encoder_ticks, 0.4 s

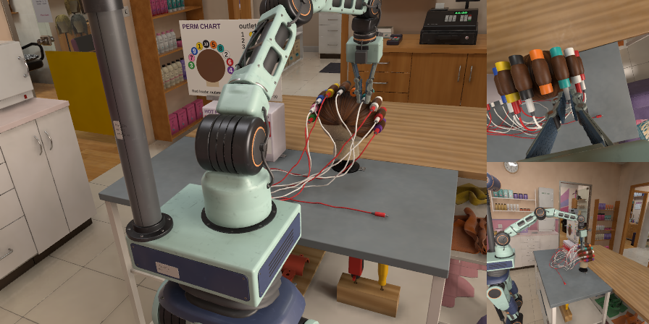R joints -5 52 -29 53 27 71 -20, 715 -88 291, 17 1 -99, 1 -100 -1, 12. Torso joints 427. Base. Camera -581 -360 702, 79 44 -43, 45 -89 -8
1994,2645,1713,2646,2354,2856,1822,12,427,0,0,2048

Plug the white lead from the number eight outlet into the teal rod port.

1993,2642,1713,2649,2354,2853,1822,22,427,0,0,2048
